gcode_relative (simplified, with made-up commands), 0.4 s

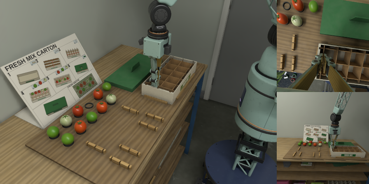R 536 327 93, 0 0 -100, 0 -100 0, 2. Base. Camera 161 1184 695, 39 -72 -58, -88 -48 1

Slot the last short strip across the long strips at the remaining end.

G91 G1 X0.0 Y-0.6 Z-2.8 A0.0 B0.0 C0.0 S0.0
